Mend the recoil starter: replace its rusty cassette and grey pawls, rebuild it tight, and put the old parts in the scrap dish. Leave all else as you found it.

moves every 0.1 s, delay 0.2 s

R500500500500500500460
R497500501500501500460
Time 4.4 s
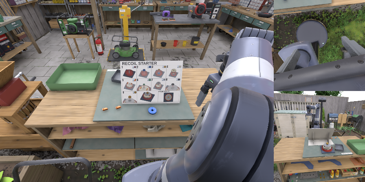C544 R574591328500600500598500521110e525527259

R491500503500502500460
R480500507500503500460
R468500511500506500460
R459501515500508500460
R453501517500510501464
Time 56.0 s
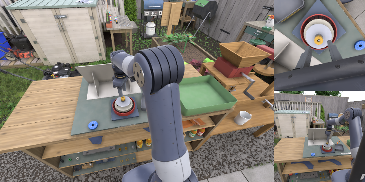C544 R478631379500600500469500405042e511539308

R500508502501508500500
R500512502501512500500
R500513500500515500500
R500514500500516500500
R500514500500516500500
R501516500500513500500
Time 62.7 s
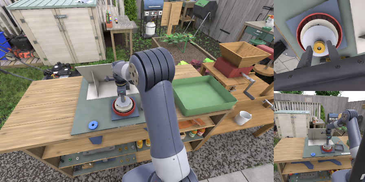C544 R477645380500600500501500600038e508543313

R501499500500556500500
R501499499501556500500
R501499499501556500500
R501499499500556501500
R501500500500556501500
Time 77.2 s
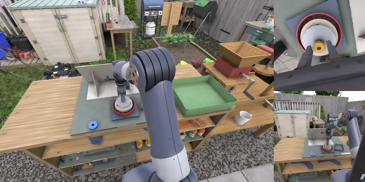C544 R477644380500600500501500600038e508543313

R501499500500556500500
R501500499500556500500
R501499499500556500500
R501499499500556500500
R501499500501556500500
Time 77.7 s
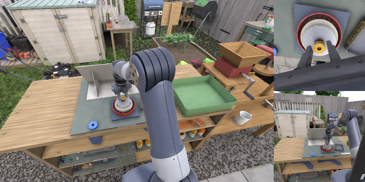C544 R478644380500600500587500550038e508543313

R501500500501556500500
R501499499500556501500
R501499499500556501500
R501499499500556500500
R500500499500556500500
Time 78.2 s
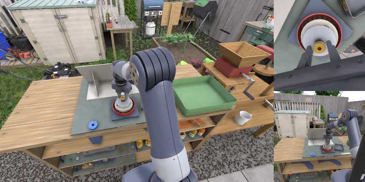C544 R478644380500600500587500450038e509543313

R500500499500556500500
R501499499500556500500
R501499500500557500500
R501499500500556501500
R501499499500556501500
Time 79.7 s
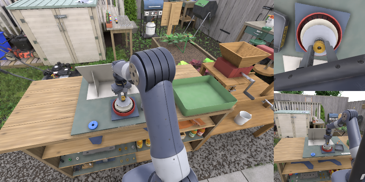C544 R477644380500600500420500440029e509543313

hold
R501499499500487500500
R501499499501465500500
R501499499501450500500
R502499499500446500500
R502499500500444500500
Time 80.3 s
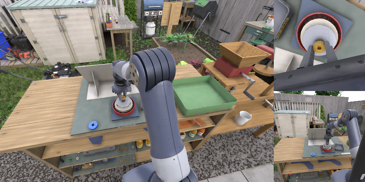C544 R477644380500600500445500417029e509543313

R502499500500444500500
R502499500501444500500
R502499500501444500500
R501499500500444500500
R501499500501444500500
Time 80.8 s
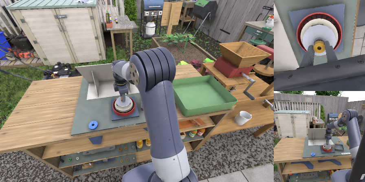C544 R477644380500600500544500410029e509543313

R501499500501443500500
R501499500500444500500
R501499500500445500500
R501499500501444500500
R501499500501443500500
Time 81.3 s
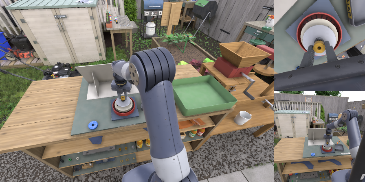C544 R477644380500600500600500493029e508543313

R501499500500444500500
R501499500500444500500
R501499500500445500500
R501499500500444500500
R501499500500444500500
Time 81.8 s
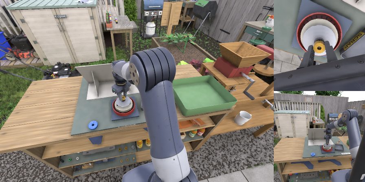C544 R478644380500600500556500583029e509543313

R500499500500444500500
R500499500500444500500
R500499500500444500500
R501499500500443500500
R501499499500444500500
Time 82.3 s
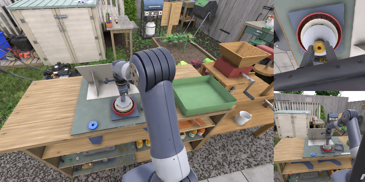C544 R478644380500600500457500590029e508543313

R501499499500444500500
R501499499500444500500
R501499499500443500500
R501499499500456500500
R501499499500479500500
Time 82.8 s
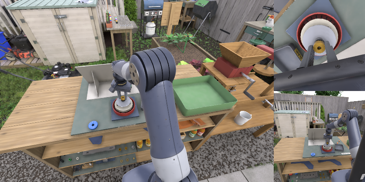C544 R478644380500600500400500508029e509543313

R501499499500494500500
hold
hold
R501499499500501500510
R501499499500501500509
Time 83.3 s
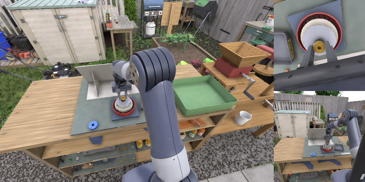C544 R477644380500600500402500478029e509543313

R501499499500500500500
hold
R501499500500512500500
R501499500500533500500
R501500499500547500500
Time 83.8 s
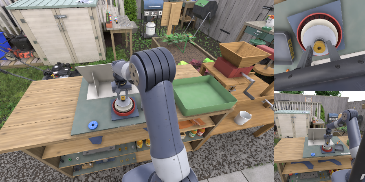C544 R478644380500600500402500481038e509543313

R501500499500551500500
R501499499500553500500
R501499499500553500500
R501499499500553500500
R500499500500552500500
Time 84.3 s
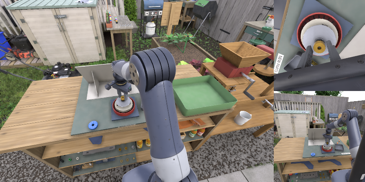C544 R478644380500600500423500564038e509543313

R500499500500552500500
R501500499500552500500
R501500499500552500500
R501499499500553500500
R501499499500553500500
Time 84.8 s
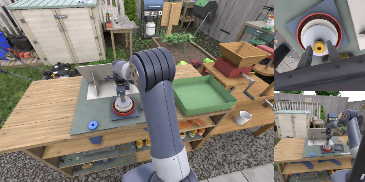C544 R478644380500600500509500600038e509543313

R501499499500553500500
R501499500501552500500
R501499500501552500500
R501499499500541501500
R501500499500520501500
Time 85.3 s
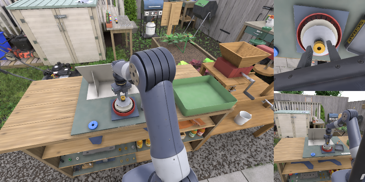C544 R478644380500600500588499547038e509543313

R501500499500505500500
hold
R500499499500500500462
hold
R501499500
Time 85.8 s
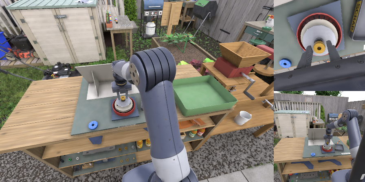C544 R478644380500600500598500521038e509543313

hold
R501499500500488500500
R501499500500467500500
R501499500500453500500
R501499500500448500500
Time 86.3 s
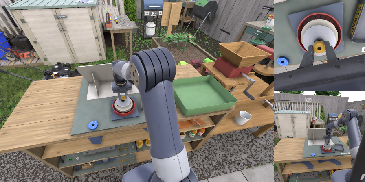C544 R477644380500600500594500534029e509543313

R501499500500448500500
R501499500500447500500
R501499500500447500500
R501499500500448500500
R501499500500447500500
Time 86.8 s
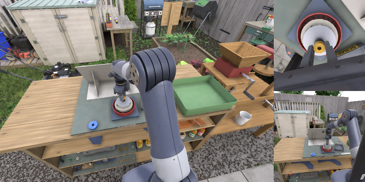C544 R477644380500600500526500597029e509543313

R501499500500447500500
R501499500501448500500
R501499500501448500500
R501499500500447500500
R501499500500447500500
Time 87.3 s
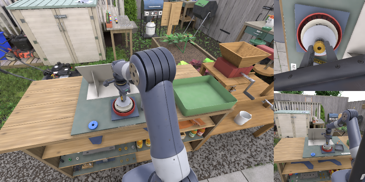C544 R478643380500600500434500575029e509543313

R501499499500447500500
R501499499501448500500
R501498499501459500500
R501496499500479500500
R501496499
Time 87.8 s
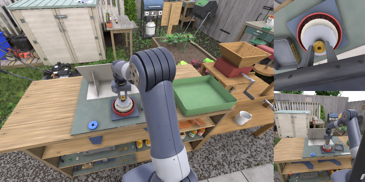C544 R478643380500600500401500489029e509543313

hold
hold
hold
R501493500
R500487499500502500500
R494485496500509500500
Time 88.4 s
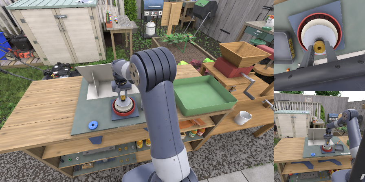C544 R478642380500600500402500479029e509542312

R486487493500517500500
R479496490500525500500
R474505489500530501500
R474512489500531501500
R477514490500531500500
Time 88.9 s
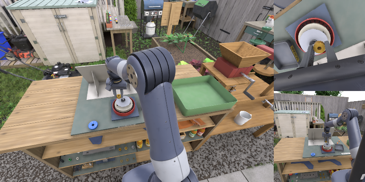C544 R470638377500600500400500508029e507541310

R479516490500532500500
R480517491500532501500
R482518492500532501500
R483520492500532500500
R485521493500532500500
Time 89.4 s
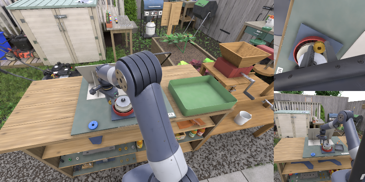C544 R458646372500600500421500562029e500544311

R486523494500532500500
R489526494500531500500
R490527495500528500500
R494523497500523501500
R498518498500517501500
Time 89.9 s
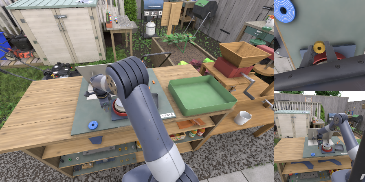C544 R450660369501600500469500595029e493550314

R501513499500509500500
R501509499500503500500
hold
R501500499
hold
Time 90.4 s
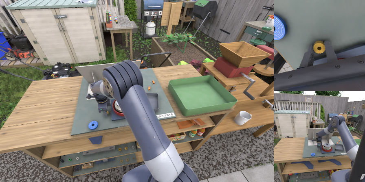C544 R449668368500600500490500599029e489555317

hold
R501499500500500500513
hold
hold
hold
R501496499
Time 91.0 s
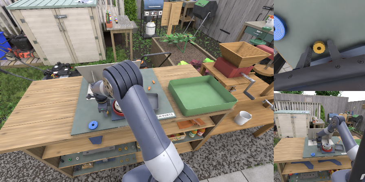C544 R449668368500600500490500599042e489555318

R501490499
R502482499500504500496
R504476500500511500500
R506474501500517500500
R507475502500519500500
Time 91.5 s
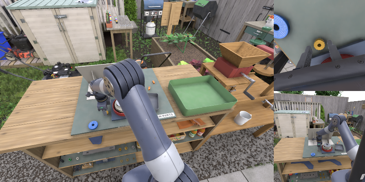C544 R449663368500600500494500600038e490553316

R509478503500519500500
R511480504500518500500
R512481504500518500500
R512482503500519500500
R512484504500519500500
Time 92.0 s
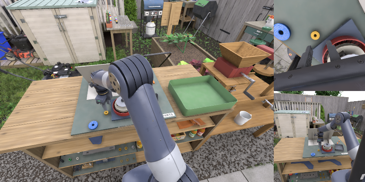C544 R453651370500600500528500596038e495548313

R513485504500518500500
R514486505500518500500
R515487505500519500500
R515488505500519500500
R515488505500518500500
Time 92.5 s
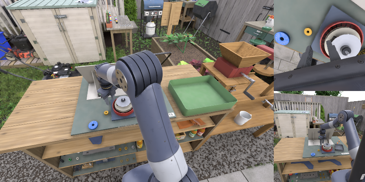C544 R460643373500600500560500580038e500544311

R517488506500518500500
R518490506500519500500
R519492506500519500500
R520494507500518500500
R521498508500518500500
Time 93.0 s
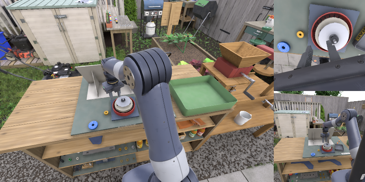C544 R468637376500600500584500554038e505542310

R520505507500519500500
R516514505500517500500
R509521503501512500500
R504521501501507500500
R501515500
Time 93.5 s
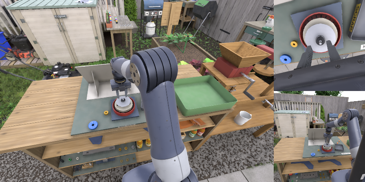C544 R477641380500600500597500524038e509542311

R501508499
hold
R500500499
R500499499500500500500
hold
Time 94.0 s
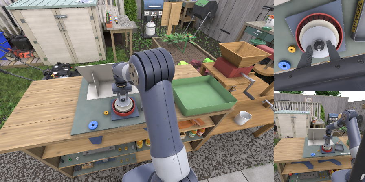C544 R478647380500600500598500520038e508543314

hold
R501501499
R501501499500500500462
hold
hold
hold
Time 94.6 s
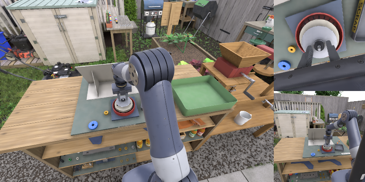C544 R478647380500600500598500520032e508543314

hold
hold
R500496499
R500491499
R500484499
R499478498
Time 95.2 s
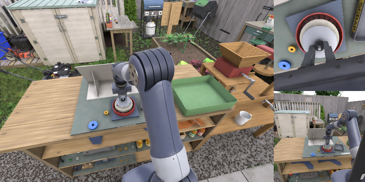C544 R477646380500600500598500520024e508543314

R491481494
R478491487
R468504481
R462513478
R461520477
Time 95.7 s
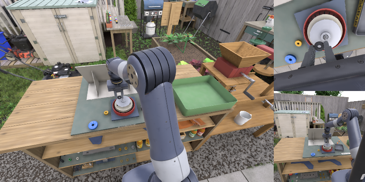C544 R470639376500600500598500520024e507541310

R461524477
R463528479
R465530480
R470531483
R477531486
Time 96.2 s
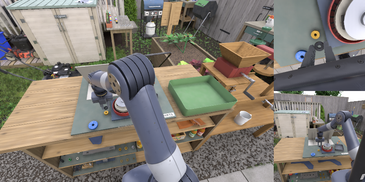C544 R450652365501600500598499520024e496545309

R485527491
R492522495
R497516497
R499510498
R501506499
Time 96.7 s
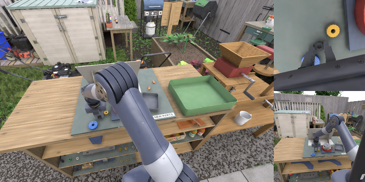C544 R440667359500600500598500520024e486553312

hold
hold
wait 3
R501498500
hold
hold
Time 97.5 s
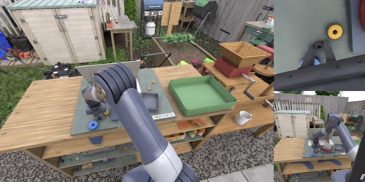C544 R440669359500600500598500520024e485554313

hold
R502499500500500500513
hold
hold
hold
R501496499
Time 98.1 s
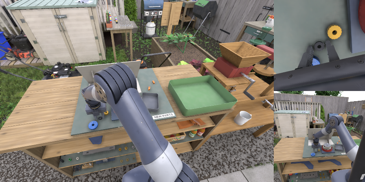C544 R440669359500600500598500520037e485554313

R501491499
R505482501500500500504
R511472505
R519466509
R527464513
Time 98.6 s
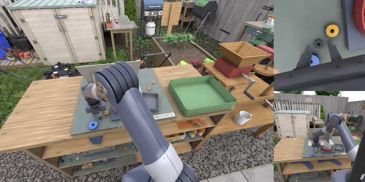C544 R441664360500600500598500520041e486552312

R532464517
R535467519
R538471520
R540475520
R540479521
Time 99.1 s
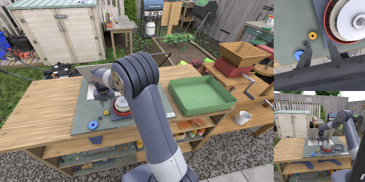C544 R456645368500600500598500520041e498544309

R538486520
R532497517500500500500
R524509511
R514518506
R506523502
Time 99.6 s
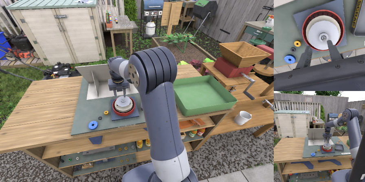C544 R475639379500600500598500520041e508541310

R502521501
R501514500
R500507499
hold
hold
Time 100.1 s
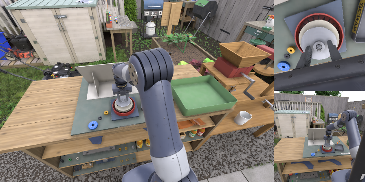C544 R478649380500600500598500520041e508544315

hold
R501499499500500500460
R501499499500500500460
R501499500500500500465
hold
R501496499
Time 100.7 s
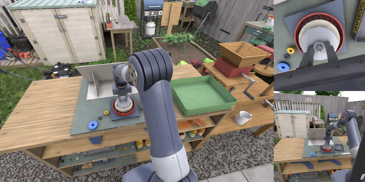C544 R478649380500600500598500520030e508544315

R501490499
R500482499
R500474500
R492473501
R478480503
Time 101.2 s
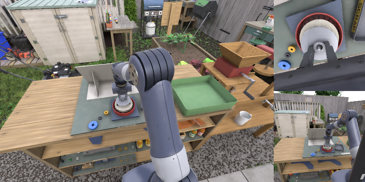C544 R477645380500600500598500520029e508543314

R465492505
R455504508
R452514509
R453521508
R458527507
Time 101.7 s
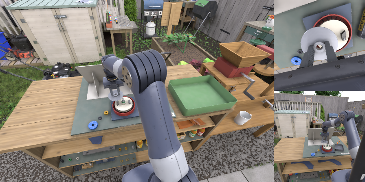C544 R463638383501600500598500520029e502546315

R462533506
R470537505
R479537503
R488533502
R495526501
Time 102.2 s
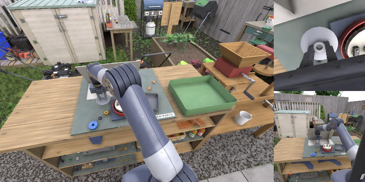C544 R441654386501600499598499520029e488562324

R499518500
R500511499
R501505499
hold
R501499500
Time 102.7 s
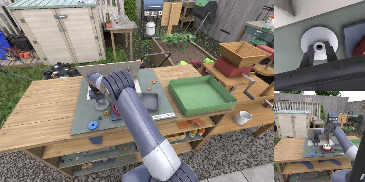C544 R438668387500600500598500520029e483569327

hold
hold
R501499499500500500513
hold
hold
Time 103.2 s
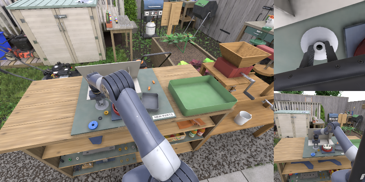C544 R437668387500600500598500520029e483570328

R502499499
R502496499
R502490499
R505480498500500501492
R512470497
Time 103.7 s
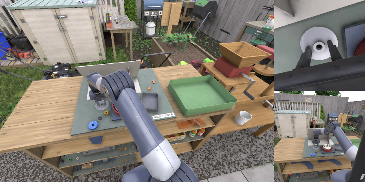C544 R438668387500600500598500520042e483570327

R521463496
R530463494
R537464493
R541466492
R544470491
